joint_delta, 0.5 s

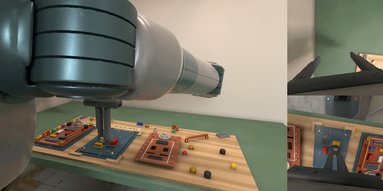R joints 79 32 -83 121 -98 96 -82, 491 -105 35, 0 -1 -100, 16 99 -1, 13. L joints 93 23 -89 47 -90 93 -152, 804 276 112, 0 0 -100, 8 -100 0, 128. Torso joints 662. Base. Camera -135 -332 328, 97 13 -20, 14 -99 3

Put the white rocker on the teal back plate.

R495500496497492496497487
